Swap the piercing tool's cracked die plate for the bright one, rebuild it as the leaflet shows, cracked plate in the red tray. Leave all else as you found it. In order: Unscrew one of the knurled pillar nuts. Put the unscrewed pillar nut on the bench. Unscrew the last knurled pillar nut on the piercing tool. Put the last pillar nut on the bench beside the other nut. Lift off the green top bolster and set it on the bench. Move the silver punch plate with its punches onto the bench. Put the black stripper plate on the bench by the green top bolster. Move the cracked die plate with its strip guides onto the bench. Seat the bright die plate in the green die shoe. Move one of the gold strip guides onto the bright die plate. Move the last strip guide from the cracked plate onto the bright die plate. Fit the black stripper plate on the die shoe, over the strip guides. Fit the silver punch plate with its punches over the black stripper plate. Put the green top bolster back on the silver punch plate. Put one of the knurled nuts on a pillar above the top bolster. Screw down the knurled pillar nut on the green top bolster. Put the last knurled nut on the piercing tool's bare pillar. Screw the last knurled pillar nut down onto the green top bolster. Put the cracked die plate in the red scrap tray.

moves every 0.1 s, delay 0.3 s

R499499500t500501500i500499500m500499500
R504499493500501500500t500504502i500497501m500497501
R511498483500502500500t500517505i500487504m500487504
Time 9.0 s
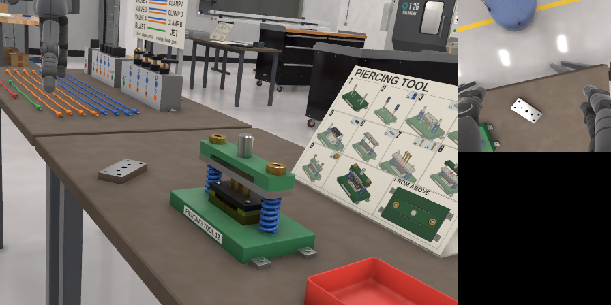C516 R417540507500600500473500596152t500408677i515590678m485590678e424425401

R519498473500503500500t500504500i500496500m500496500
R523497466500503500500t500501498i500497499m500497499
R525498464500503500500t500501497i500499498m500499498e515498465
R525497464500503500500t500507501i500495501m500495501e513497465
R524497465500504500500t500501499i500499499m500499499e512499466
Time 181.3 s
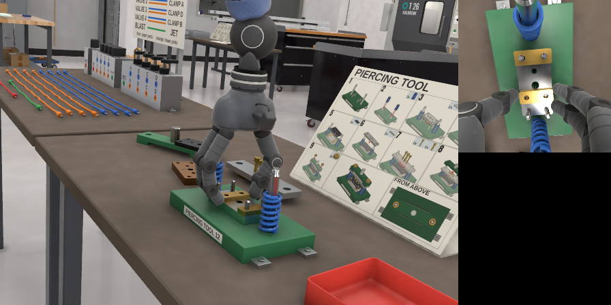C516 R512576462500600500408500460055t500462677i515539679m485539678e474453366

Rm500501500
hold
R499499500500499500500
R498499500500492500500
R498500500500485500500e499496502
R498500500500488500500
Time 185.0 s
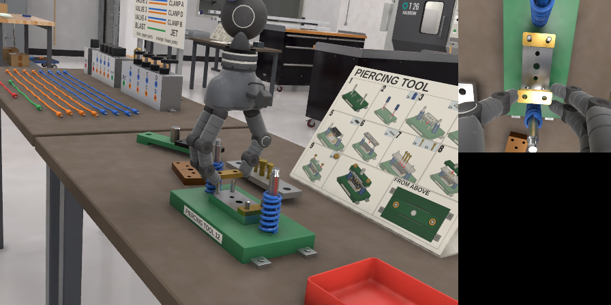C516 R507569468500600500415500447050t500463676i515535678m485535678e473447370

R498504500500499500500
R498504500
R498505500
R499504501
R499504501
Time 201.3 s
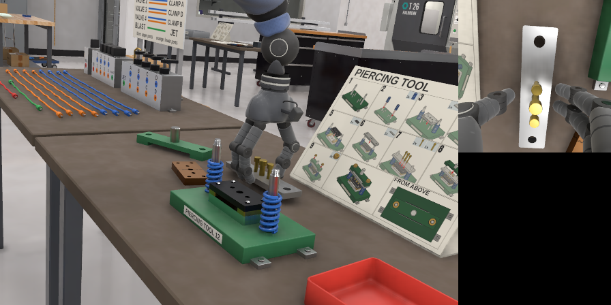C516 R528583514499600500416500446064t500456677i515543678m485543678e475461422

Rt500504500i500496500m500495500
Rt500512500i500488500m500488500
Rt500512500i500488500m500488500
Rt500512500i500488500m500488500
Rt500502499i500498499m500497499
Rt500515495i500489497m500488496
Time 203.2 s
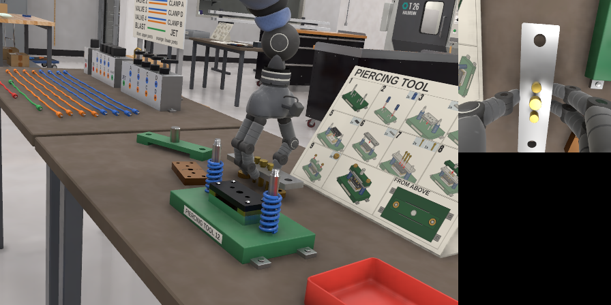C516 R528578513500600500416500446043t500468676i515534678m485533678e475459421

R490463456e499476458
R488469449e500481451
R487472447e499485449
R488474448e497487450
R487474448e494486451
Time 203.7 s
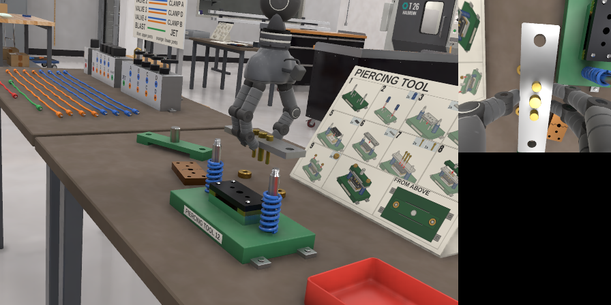C516 R524559498500600500415501447043t500468676i515534678m485533678e473446406

R487475448e493488451
R487477450499500500500e492491453
R490486457e494497461
R492496467e496502472
R494508479e500507483
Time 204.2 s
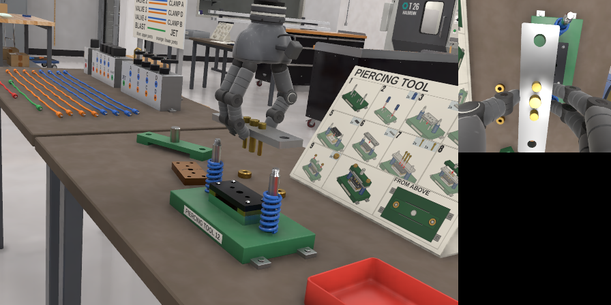C516 R517548471500600501415501447043t500468676i515534678m485533678e470438377

R496515489e503510492
R497510496e504508498
R498501499e502505500
Re501502501
hold
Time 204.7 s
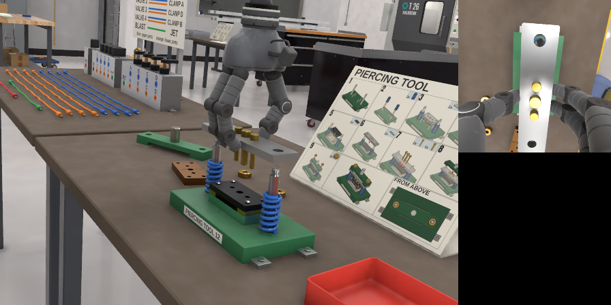C516 R514552458500600500415500447043t500468676i515534678m485533678e467439362

hold
hold
R499496501
R499498501
R499500500500500501500
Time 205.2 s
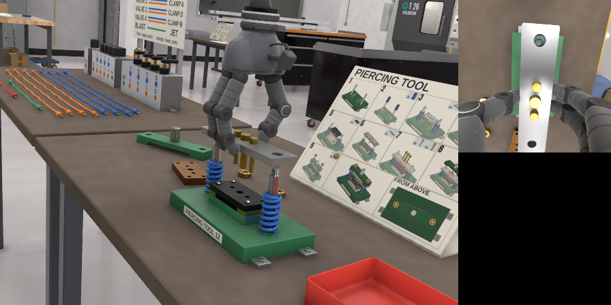C516 R514552458500600500415500447043t500468676i515534678m485533678e468439361

R499501500
R499501500
R498501500
R498501500
R498501501
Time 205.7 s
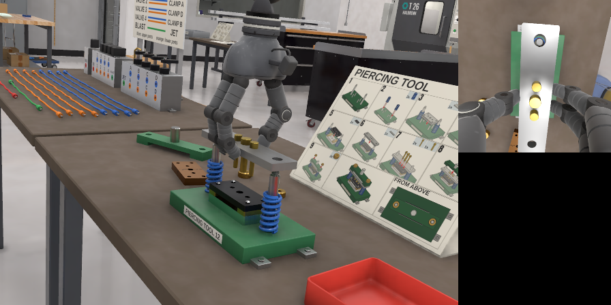C516 R514554458499600500415499447043t500468676i515534678m485533678e468440362

R499501501
R498501501e502504501
R498501500e501502501
R498502500e502504501
R499501500e502505501
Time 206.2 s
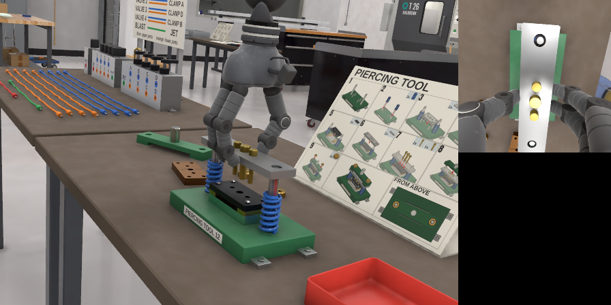C516 R514557458499600500415499447043t500468676i515534678m485533678e469442362

R499501500e502505501
R498501501e502504501
R498501501e502504501
Re502504501
hold
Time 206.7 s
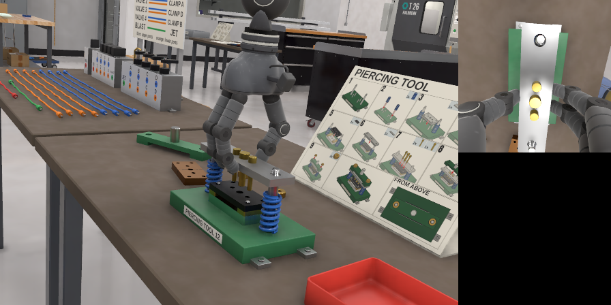C516 R514560458499600500415499447043t500468676i515534678m485533678e470444362

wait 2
R499496501
R499499501
R499501501t500534486i500470490m500469489
R499502501
R499501501e502503503
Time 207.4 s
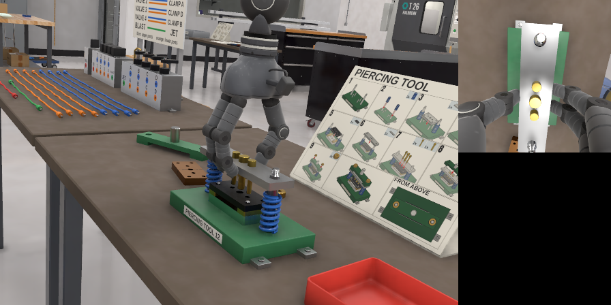C516 R514561458499600500415499447043t500468676i515534678m485533678e470445362

R499501501e502503503
R499499501e501503502
Re501503501
hold
hold
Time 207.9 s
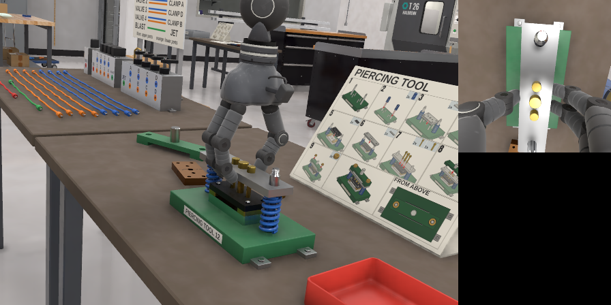C516 R514564458499600499415499447043t500468676i515534678m485533678e471446363

R499495500
hold
hold
hold
hold
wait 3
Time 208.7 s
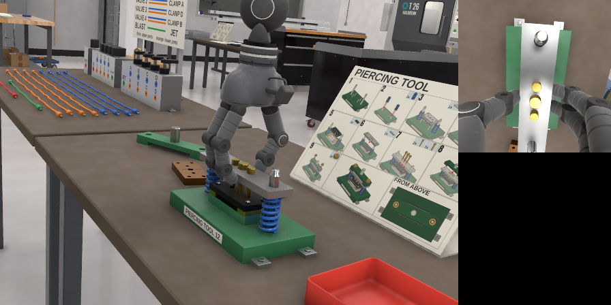C516 R514564458499600500415499447043t500468676i515534678m485533678e471446363

hold
R498498500t500519494i500483495m500482495
Rt500502500i500498500m500498500
Rt500499500i500501500m500501500
Rt500498500i500503500m500503500
Rt500497500i500504500m500503500
Rt500493500i500507500m500507500
Rt500491500
Rt500493500
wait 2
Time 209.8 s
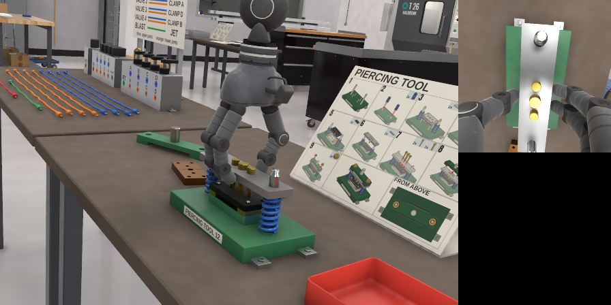C516 R514564458499600500415499447053t500463676i515538678m485538678e471446362

R499493501
R499481503500499500500
R497470507500497500500
R494462513500496500500
R490463521500496500500
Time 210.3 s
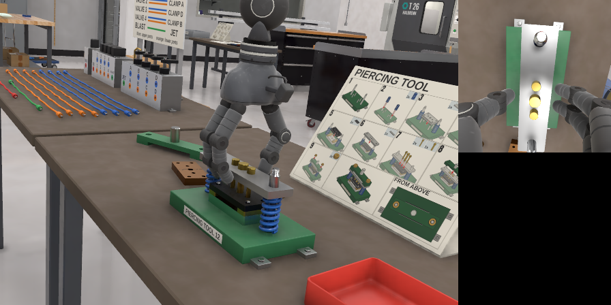C516 R514563458499600500416499446064t500456676i515542678m485542678e471446362

R487469530500496500500e495480525
R484480538499495500500e493474537
R481490545499495500500e494479543
R479497550500495500500e499491544
R479505550501495500500e503502542
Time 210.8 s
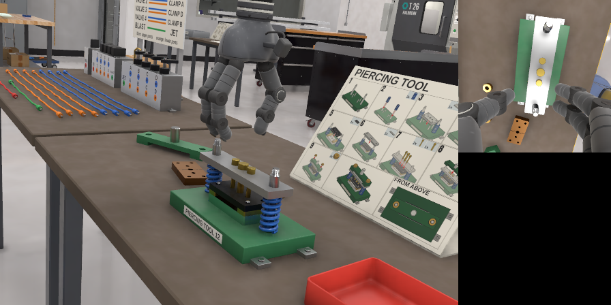C516 R511547468499600500419499441064t500456676i515542678m485542678e468437368

R480509549501495500500
R479512548500495500500
R479511549500495499500
R478512550501495499500
R478512550501495500500e498510544
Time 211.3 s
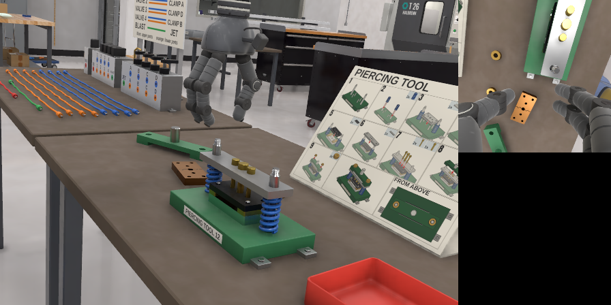C516 R502548493499600500425499434064t500456676i515542678m485542678e468431391

R479512549501495500500e496510546
R479512549501495500500e494511546
R479512550501494499500
R479512549501494499500
R479512549501495499500
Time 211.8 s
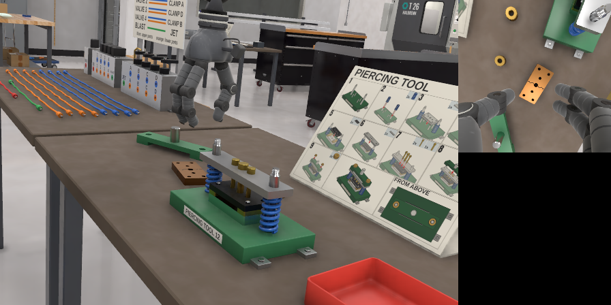C516 R492555520499600499431499427064t500456676i515542678m485542678e467435415

R479512549500495500500
R479513549500495500500
R480512549501495499500
R480512548501495499500
R481511544501496499500
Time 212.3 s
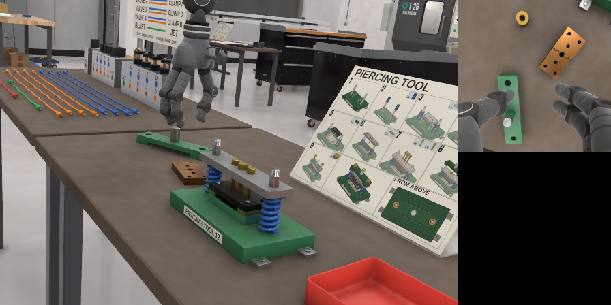C516 R483563546499600499439499421064t500456676i515542678m485542678e463441440

R484509536501497499500
R489505525501497499500
R494502511
hold
hold
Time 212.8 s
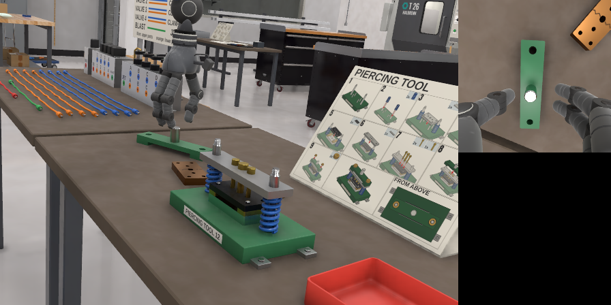C516 R475569568500600500445500416064t500456676i515542678m485542678e455449462

hold
hold
R499510501
R499521501
R500529501
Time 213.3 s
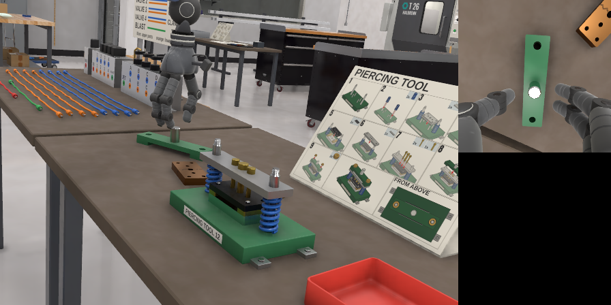C516 R475569569500600500446500416064t500456676i515542678m485542678e453450465

R500529501
R500525500500500500500
R499518500
R498508500
R498502500
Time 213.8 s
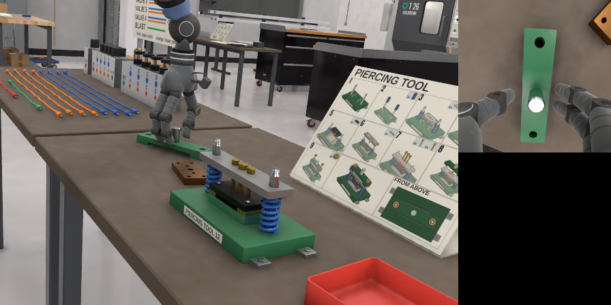C516 R475581570500600500446500416064t500456676i515542678m485542678e455457467

hold
Rt500504500i500496500m500495500
Rt500512500i500488500m500488500
Ri500488500m500488500
Rt500512500i500488500m500488500
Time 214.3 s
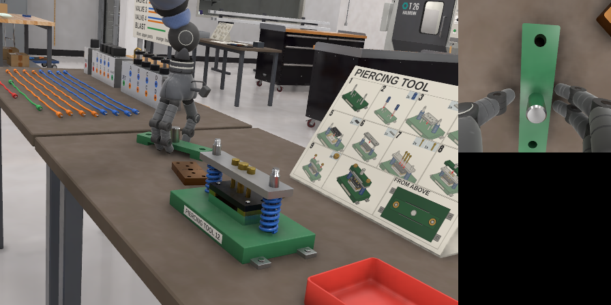C516 R475585570500600500446500416064t500456676i515542678m485542678e456460467

Rt500501500i500498499m500497499
Rt500513495i500488496m500487496
Rt500527489i500478492m500477492
Rt500533486i500473491m500472490
Rt500531487
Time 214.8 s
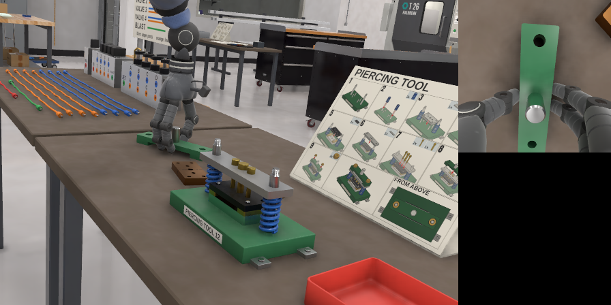C516 R475585569500600500446500416047t500466677i515535679m485535679e456460467

Rt500533486i500470491m500469490
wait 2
R500486500
R500473498500502500500
R503458490501503500500
R506447480500504500500
R511450466500505500500
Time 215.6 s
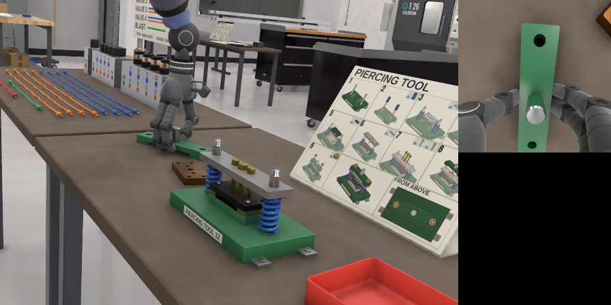C516 R475585569500600500446500416043t500468675i515534678m485534678e456460467

R515459458500506500500
R519472450500506500500
R519478449500505501500
R520481447499505501500e516489454
R519482448499505500500e513489456
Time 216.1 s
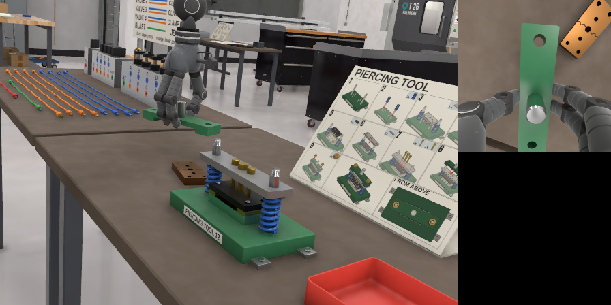C516 R479565557501600500440501420043t500468675i515533678m485533678e460447452

R518482448499506500500e512491455
R518481448499506500500e510492454
R519481447499505501500e508492454
R519482447499505501500e506492454
R519482448500505500500e504492455
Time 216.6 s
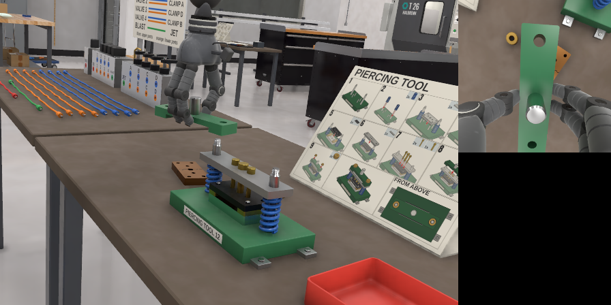C516 R489558530501600501432501426043t500468675i515533678m485533678e467440425

R519482449500506500500e503494456
R519481448499506500500e501495457
R519481448499505500500e500495458
R518482448499505500500e498496457
R518481449500505500500e497496458
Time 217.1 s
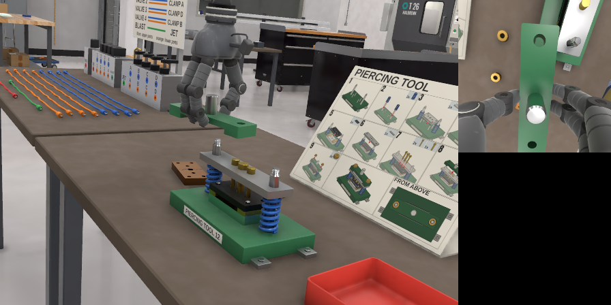C516 R499551502500600501425501433043t500468675i515533678m485533678e470436398

R519482449500506500500e495497459
R518484450499505500500e495498462
R514491458499504500500e497503470
R511500468499504500500e500506478
R507510480499503500500e503510488
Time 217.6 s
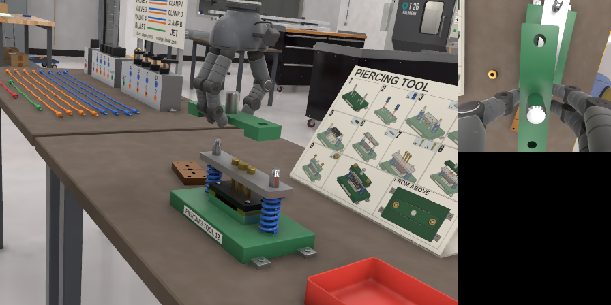C516 R508544474500600501419501441043t500468675i515533678m485533678e467433373

R504515489500503500500e505512495
R500510497e504509499
Re502504501
hold
hold
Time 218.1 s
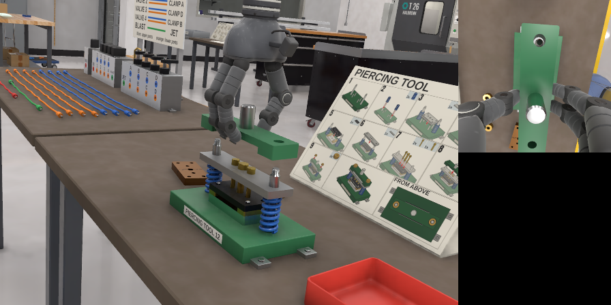C516 R514548458500600500416500446043t500468675i515533678m485533678e467437362

R498494500
hold
R499496500
R499498500499500500500
R499500499
